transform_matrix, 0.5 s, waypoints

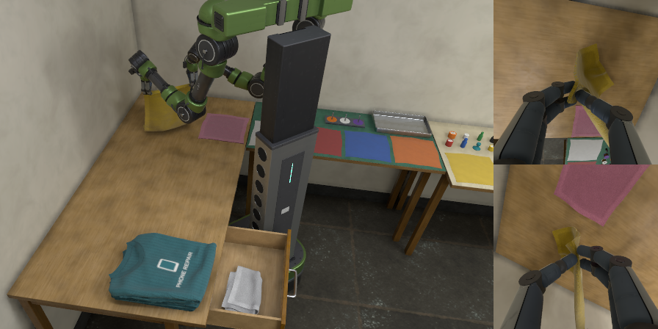R 591 86 1065, 11 0 -99, -99 8 -11, 0, tips 0 -6 142, 12 10 146, -12 12 146. L 612 320 1065, 10 -2 -99, 76 -64 9, 0, tips 0 7 142, 12 -7 145, -12 -4 144. Base. Camera -1107 917 2113, 61 -44 -65, -55 -83 5
right matrix: -0.084 -0.990 0.109 0.591 -0.996 0.084 -0.002 0.086 -0.008 -0.109 -0.994 1.065; gripper: 0.000; thumb: 0.000 -0.006 0.142; index: 0.012 0.010 0.146; middle: -0.012 0.012 0.146
left matrix: 0.643 0.759 0.102 0.612 0.765 -0.644 -0.023 0.320 0.048 0.092 -0.995 1.065; gripper: 0.000; thumb: 0.000 0.007 0.142; index: 0.012 -0.007 0.145; middle: -0.012 -0.004 0.144
base: 0.000 0.000 0.000

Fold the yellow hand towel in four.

right matrix: -0.085 -0.991 0.102 0.592 -0.996 0.084 -0.011 0.091 0.003 -0.102 -0.995 1.064; thumb: 0.000 0.008 0.134; index: 0.012 -0.005 0.138; middle: -0.012 -0.005 0.138
left matrix: 0.635 0.765 0.105 0.612 0.770 -0.638 -0.004 0.315 0.064 0.084 -0.994 1.065; thumb: 0.000 -0.009 0.134; index: 0.012 0.007 0.138; middle: -0.012 0.006 0.139
